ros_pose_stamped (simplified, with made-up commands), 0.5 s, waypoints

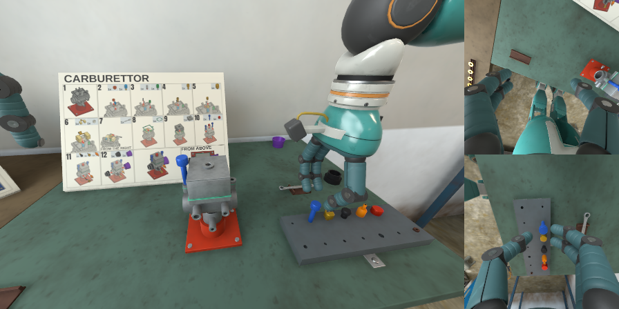R 376 -197 97, 0 0 -100, 100 0 0, 28, tips 0 -23 146, 12 22 147, -12 22 147. L 370 239 221, 0 -1 -100, 35 -94 1, 95, tips 0 56 146, 12 -55 147, -12 -56 147. Base. Head -9 29. Camera 198 -14 283, 87 -13 -48, -15 -99 0
right_pose: {position: {x: 0.3761, y: -0.1966, z: 0.0970}, orientation: {x: -0.708, y: -0.706, z: 0.001, w: 0.000}}
right_gripper: {position: 0.0283}
right_thumb: {thumb_x: 0.0000, thumb_y: -0.0233, thumb_z: 0.1460}
right_index: {index_x: 0.0115, index_y: 0.0223, index_z: 0.1465}
right_middle: {middle_x: -0.0115, middle_y: 0.0219, middle_z: 0.1468}
left_pose: {position: {x: 0.3696, y: 0.2387, z: 0.2206}, orientation: {x: 0.984, y: 0.178, z: 0.001, w: 0.005}}
left_gripper: {position: 0.0946}
left_thumb: {thumb_x: 0.0000, thumb_y: 0.0563, thumb_z: 0.1458}
left_index: {index_x: 0.0115, index_y: -0.0553, index_z: 0.1466}
left_middle: {middle_x: -0.0115, middle_y: -0.0555, middle_z: 0.1467}
base: {forward: 0.0000, left: 0.0000, turn_left: 0.000}
head: {pan: -0.150, tilt: 0.500}

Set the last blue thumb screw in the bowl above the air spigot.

right_pose: {position: {x: 0.3756, y: -0.1981, z: 0.0664}, orientation: {x: -0.709, y: -0.705, z: 0.001, w: 0.000}}
right_index: {index_x: 0.0115, index_y: 0.0225, index_z: 0.1465}
right_middle: {middle_x: -0.0115, middle_y: 0.0220, middle_z: 0.1467}
left_pose: {position: {x: 0.3695, y: 0.2388, z: 0.2207}, orientation: {x: 0.984, y: 0.178, z: 0.002, w: 0.005}}
left_thumb: {thumb_x: 0.0000, thumb_y: 0.0564, thumb_z: 0.1458}
left_index: {index_x: 0.0115, index_y: -0.0552, index_z: 0.1468}
left_middle: {middle_x: -0.0115, middle_y: -0.0559, middle_z: 0.1466}
head: {pan: -0.147, tilt: 0.499}
